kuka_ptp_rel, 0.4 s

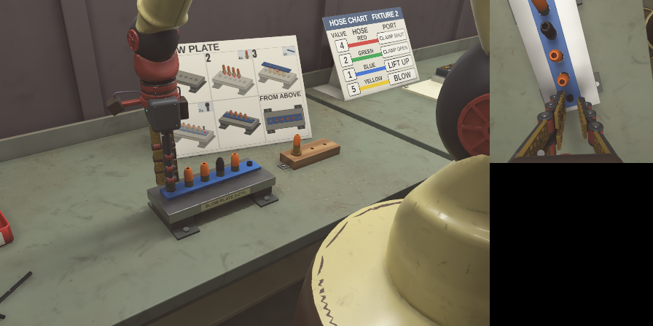R joints 11 11 56 76 0 37 113, 575 -107 958, 0 -1 -100, -83 55 0, 20. Torso joints 337. Base. Camera 34 384 1392, 51 -71 -49, -81 -58 0

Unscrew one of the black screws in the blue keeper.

PTP_REL {A1 0.20, A2 0.39, A3 -0.43, A4 0.37, A5 0.14, A6 -0.35, A7 40.37}
